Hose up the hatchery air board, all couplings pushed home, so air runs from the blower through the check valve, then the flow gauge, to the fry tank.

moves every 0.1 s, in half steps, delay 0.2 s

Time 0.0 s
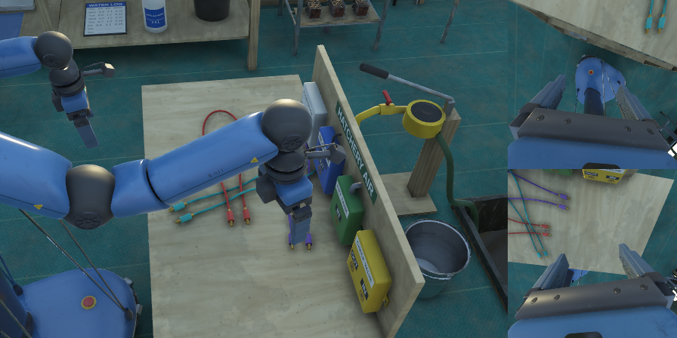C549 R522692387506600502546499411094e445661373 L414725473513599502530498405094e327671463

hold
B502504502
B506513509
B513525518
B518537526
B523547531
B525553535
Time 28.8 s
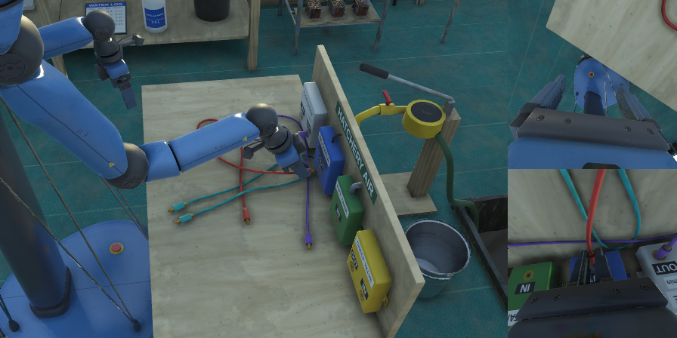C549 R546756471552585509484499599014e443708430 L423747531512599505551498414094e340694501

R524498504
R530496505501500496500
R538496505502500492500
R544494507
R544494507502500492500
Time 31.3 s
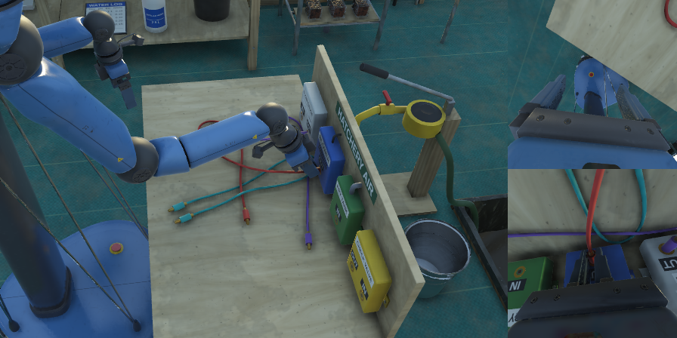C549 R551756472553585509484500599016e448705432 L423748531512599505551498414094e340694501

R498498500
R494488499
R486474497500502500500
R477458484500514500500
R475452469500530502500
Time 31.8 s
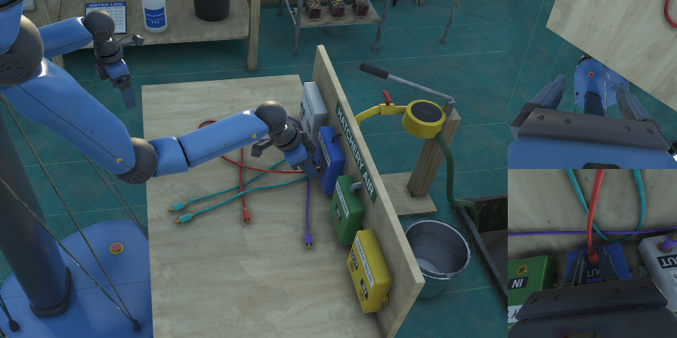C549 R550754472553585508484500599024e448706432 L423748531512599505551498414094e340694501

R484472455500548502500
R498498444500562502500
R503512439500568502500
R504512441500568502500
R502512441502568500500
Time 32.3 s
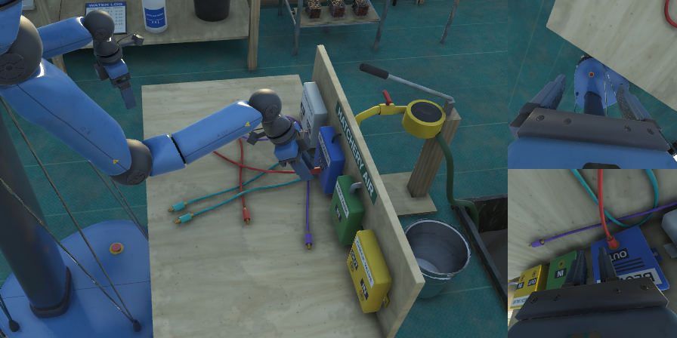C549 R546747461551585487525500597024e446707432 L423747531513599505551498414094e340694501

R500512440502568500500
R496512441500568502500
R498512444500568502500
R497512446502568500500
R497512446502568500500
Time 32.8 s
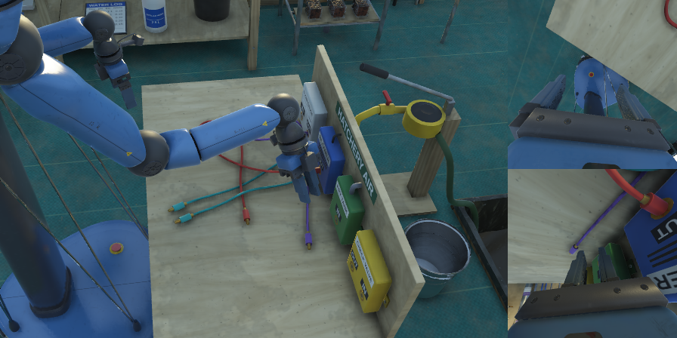C549 R547751444532586460578500562024e454702434 L423747531513599505551498414094e340694501

R498512450502564500500
R497510456500558500500
R496506468500544500500
R499502481500526500500
R500500492500512500500
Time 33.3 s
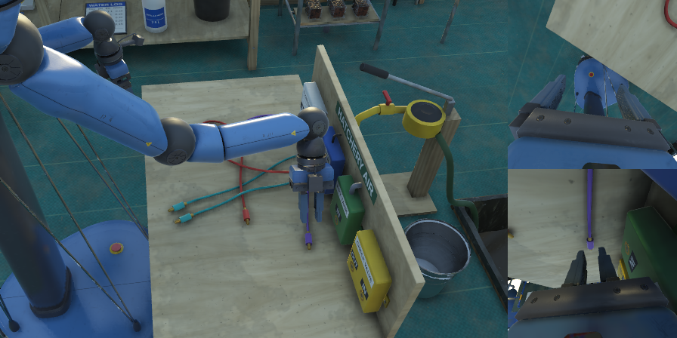C549 R546754431504586450600500508024e468693435 L423747531512599505551498414094e340694501

hold
hold
hold
hold
R499514496
R498530491
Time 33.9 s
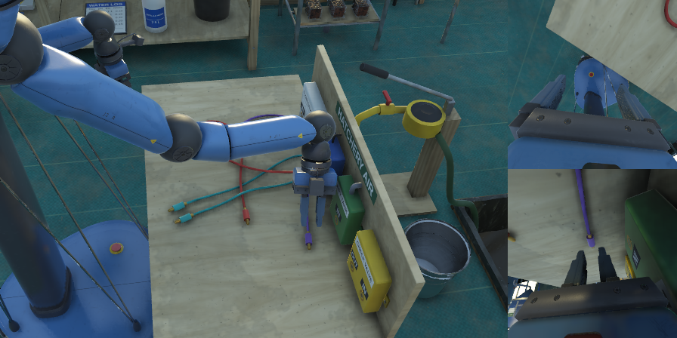C549 R546754429500586450600500499024e471690434 L423747531512599505551498414094e340694501

R499542489502502500500
R500548490
R501538494
R500522500
R500508502
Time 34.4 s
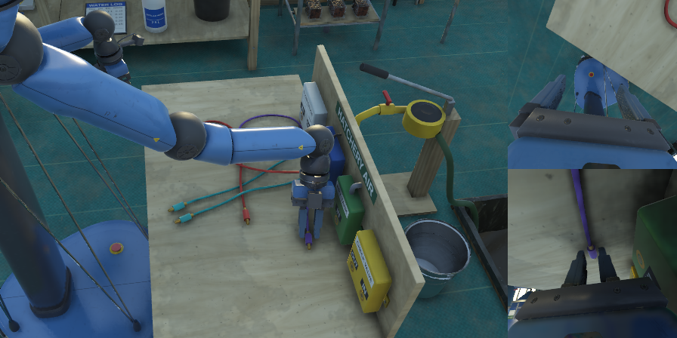C549 R545763427499587450600501498024e473688434 L423747531513599505551498414094e340694501

hold
R500502500
R500502500500500500475
hold
hold
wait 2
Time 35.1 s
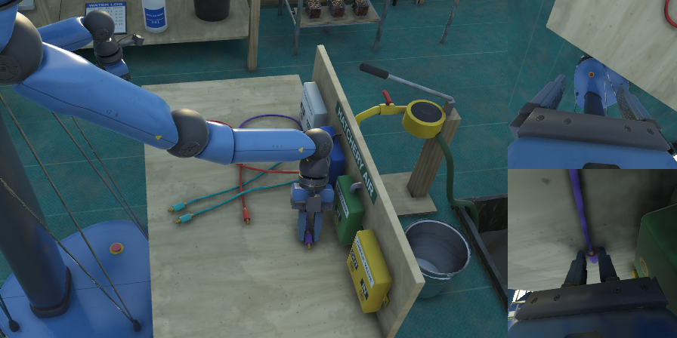C549 R546766427499587450600500498024e475686434 L423747531513599505551498414094e340694501

hold
hold
hold
R496488499
R492472498500496500500
R490456498500482500500
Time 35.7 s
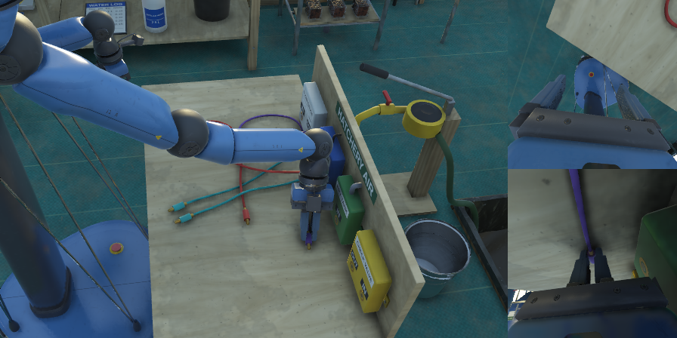C549 R545766427499587450600500498014e475686434 L423747531513599505551498414094e340694501

R490450498500466500500
R492464500500452500500
R500484502498442500500
R503496503498438500500
R505498503500438500500
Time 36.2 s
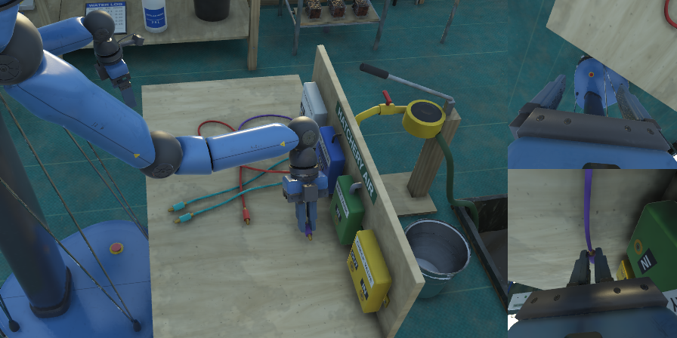C549 R543756427514587453596500527014e461698431 L423747531512599505551498414094e340694501

R505498505500438500500
R502498507500438498500
R502498507500440498500
R502498507500440500500
R502498509500438500500
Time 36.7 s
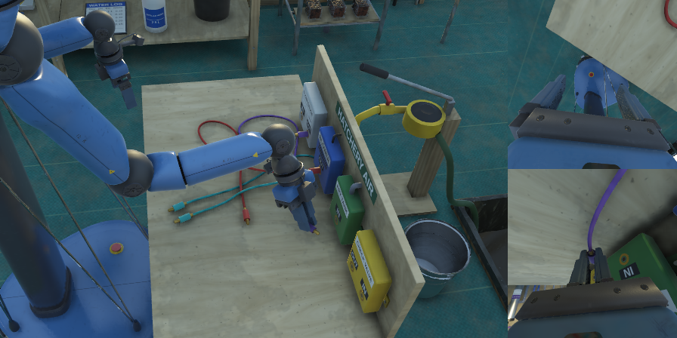C549 R544755428538587468564499576014e447707425 L423747531512599505551498414094e340694501

R500498508500438500500
R498498508498438500500
R500498508498440500500
R508498510500446500500
R514502510500456500500
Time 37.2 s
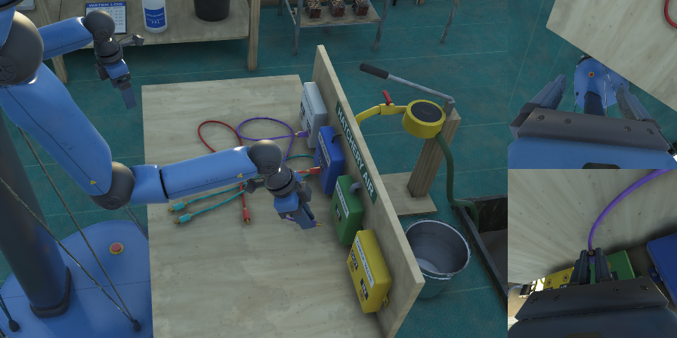C549 R545755430549587492517500598014e438711420 L423747531512599505551498414094e340694501

R521504507500474500500
R526504504500488500500
hold
R504500501
hold
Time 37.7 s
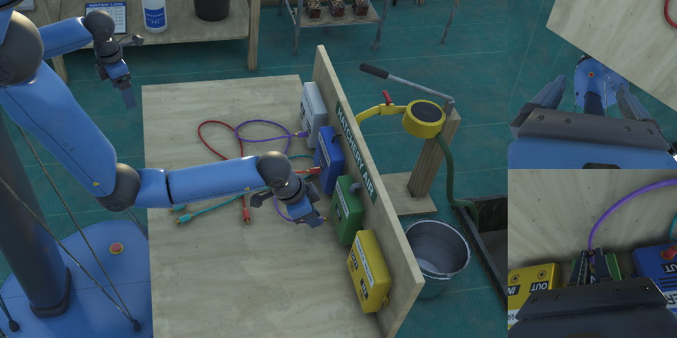C549 R549755433549587508484500599014e441710418 L423747531512599505551498414094e340694501

hold
hold
hold
R509498496
R516498494500500502500
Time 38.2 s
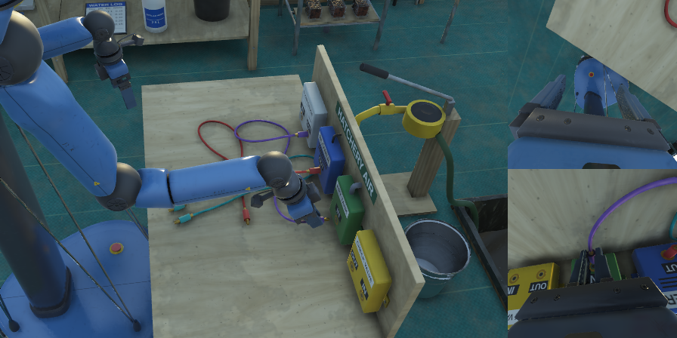C549 R550755433549587508484500599014e441710418 L423747531512599505551498414094e340694501

R517498496
R512500501
R514498503
R516500504500500498500
R524498504
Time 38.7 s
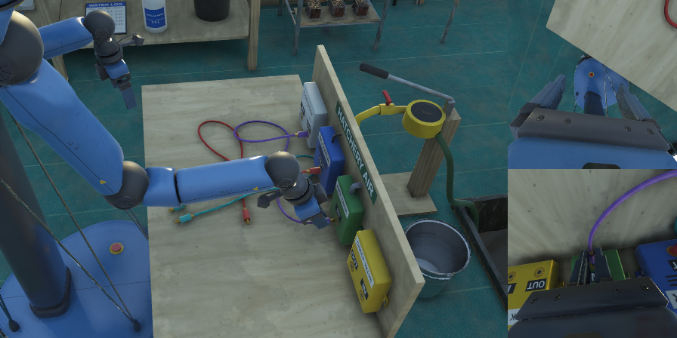C549 R553755432549587508484500599014e445708418 L423747531512599505551498414094e340694501

R530496505501500496500
R538494505502500492500
R544494507500500490500
R542494506500500490500
R536492505
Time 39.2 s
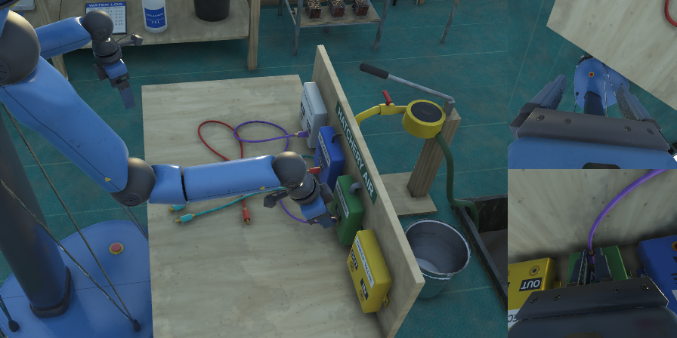C549 R557755433549587508484499599014e449706419 L422747531513599505551497414094e340694501

hold
hold
R520496503501500494500
R506498501500500498500
R500498500
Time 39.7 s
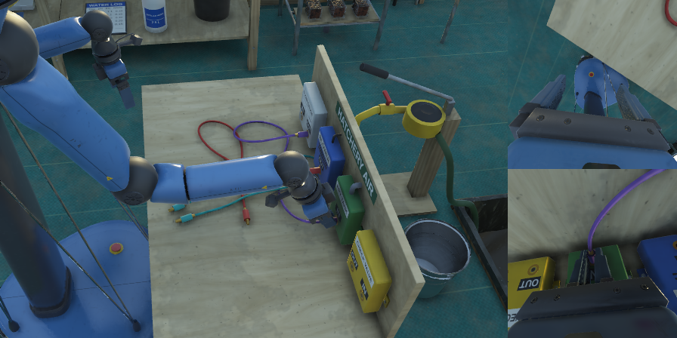C549 R558755433548587508484500599014e451706419 L422747531513599505551497414094e340694501

R496498501500500498500
R496498501
hold
hold
hold
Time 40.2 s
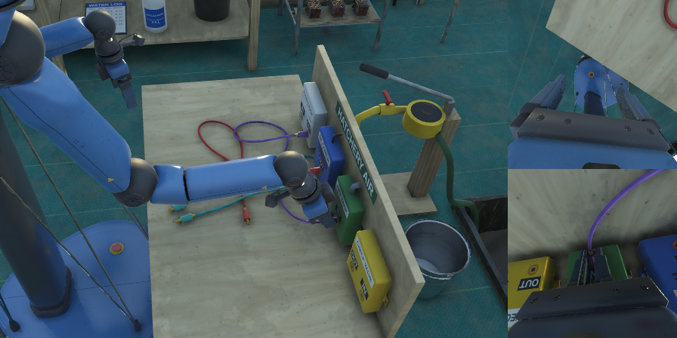C549 R558755433549587508484500599014e449707419 L423748531512599505551498414094e341694501

hold
R498498501500500502511 L505498495499490498494
R500498502 L511498488497476495489
L521496481496456493500
L533494475494440490483
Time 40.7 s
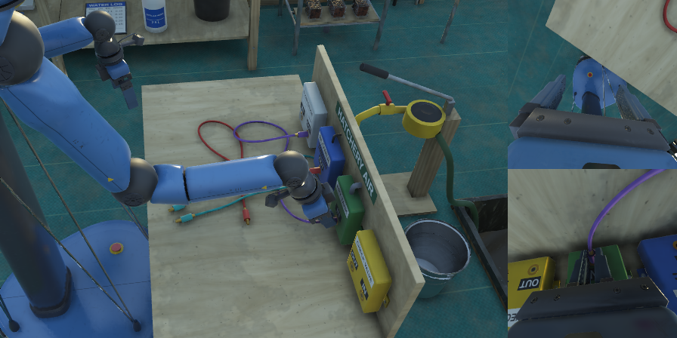C549 R558755433549587508484500599014e449707419 L423747531513599505553497416094e340694503

L538494470493432488500
L539496468491428485494
L541494467489426485500
R500496498 L541494467485426484494
R494486499 L539494467485426484500
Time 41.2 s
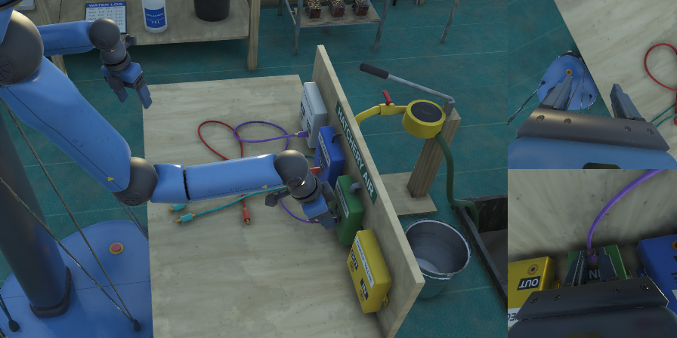C549 R557755433548587508484500599025e450706419 L433746523520598508591484462071e341697526

R482472498500502498500 L539492467485426484495
R461460501500516500500 L539492467483428484500
R443454504500532502500 L539494467482428483494
R433474512500550502500 L537494468480428483500
R432502518500566502500 L539494468480428481494
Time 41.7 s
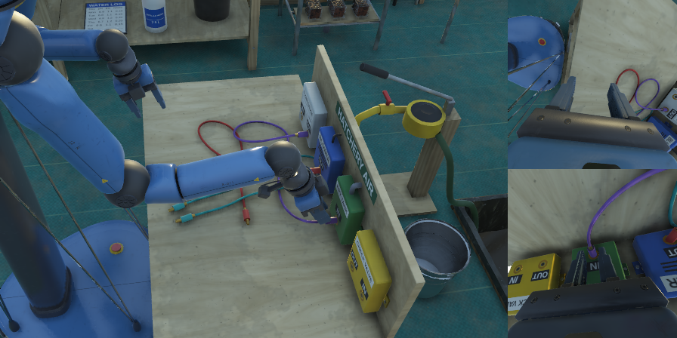C549 R552748433549587504492500600025e446708419 L444744514529595512590469531054e354703538

R431516520500572502500 L539494467478428480500
R433518522501572502500 L539494467478430482494
R431516522502572500500 L541492469476432482500
R429516521501572502500 L541492467476432480494
R428516523501572502500 L539494467474432479500
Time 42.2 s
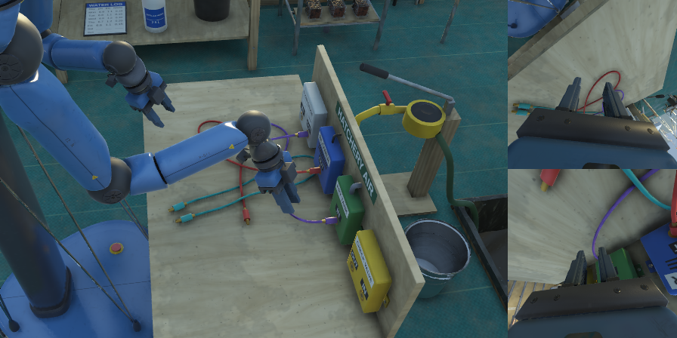C549 R533749438541588475552500585025e436711423 L455743505536592515543469585042e368709539

R428516525501570502500 L537494468472432479495
R430516524501568502500 L536492470472436479500
R436512523502562500500 L534492471474442479494
R452508519502546500500 L526496478481456485500
R470506511501530502500 L516498485488472491500
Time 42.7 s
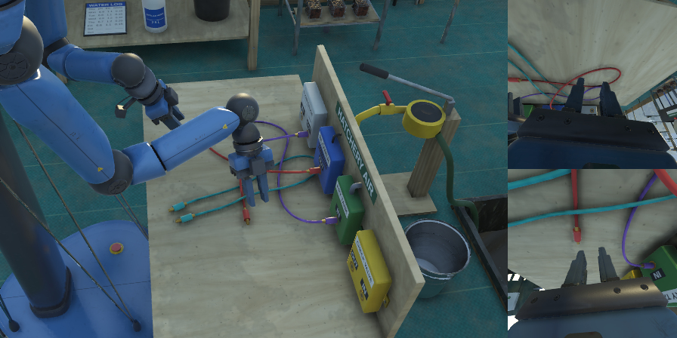C549 R513753444517588456593500536025e435711429 L466741496544588518479490597025e380713534

R486504505500516502500 L508498494493486494500
R496502501500504500500
hold
R500498500
hold
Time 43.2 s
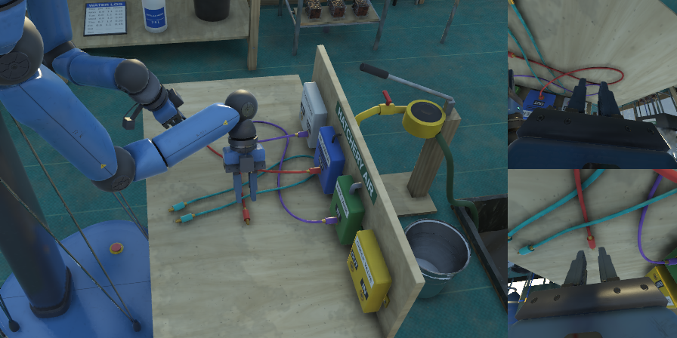C549 R508755447508589454599500517025e436710430 L469741493546586520461500592025e384714531

hold
R501514494
R500530490
R501542488
R503548488
R502538492
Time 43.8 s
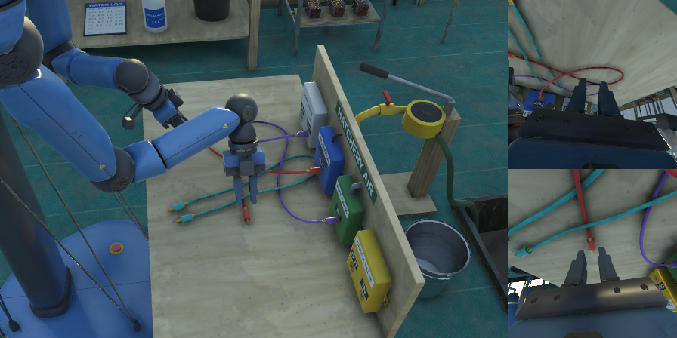C549 R508757446508589454599500517025e436710430 L469741493546586519461500592025e383714531

R500522498
R500508500
hold
R498502500500500500475
hold
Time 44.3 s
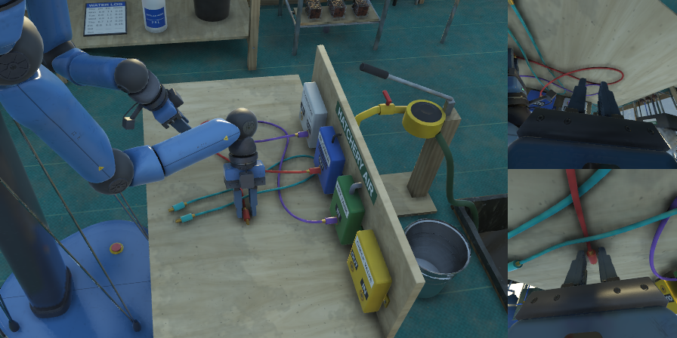C549 R508766444508589454599500517025e435711429 L469741493546586519461500592025e383714531

hold
R500502500
hold
hold
hold
hold
